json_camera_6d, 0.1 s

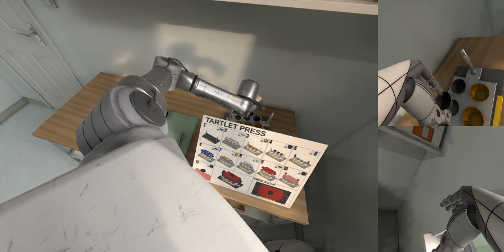R 621 75 70, 0 60 80, 84 -43 32, 104, tips 9 -10 133, 25 112 135, 7 113 135, -11 113 131. L 332 -73 845, -1 61 80, -73 54 -42, 20, tips 14 -25 134, 16 -73 135, 7 -48 68, -11 -46 60. Base. Head 58 53. Camera 708, 0 -60 -80
{"right": {"position": [0.621, 0.075, 0.070], "rotation": [-0.536, -0.672, 0.511, 0.844, -0.428, 0.323], "gripper": 0.104, "thumb": [0.009, -0.010, 0.133], "index": [0.025, 0.112, 0.135], "middle": [0.007, 0.113, 0.135], "ring": [-0.011, 0.113, 0.131]}, "left": {"position": [0.332, -0.073, 0.845], "rotation": [0.681, 0.586, -0.439, -0.732, 0.539, -0.416], "gripper": 0.020, "thumb": [0.014, -0.025, 0.134], "index": [0.016, -0.073, 0.135], "middle": [0.007, -0.048, 0.068], "ring": [-0.011, -0.046, 0.060]}, "base": [0.000, 0.000, 0.000], "head": [1.006, 0.921]}

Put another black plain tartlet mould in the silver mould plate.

{"right": {"position": [0.621, 0.076, 0.070], "rotation": [-0.536, -0.673, 0.511, 0.844, -0.428, 0.322], "gripper": 0.104, "thumb": [0.009, -0.010, 0.133], "index": [0.025, 0.112, 0.135], "middle": [0.007, 0.113, 0.135], "ring": [-0.011, 0.113, 0.131]}, "left": {"position": [0.331, -0.057, 0.867], "rotation": [0.682, 0.584, -0.439, -0.731, 0.547, -0.409], "gripper": 0.021, "thumb": [0.014, -0.024, 0.134], "index": [0.016, -0.074, 0.135], "middle": [0.007, -0.048, 0.068], "ring": [-0.011, -0.045, 0.061]}, "base": [0.000, 0.000, 0.000], "head": [1.006, 0.921]}
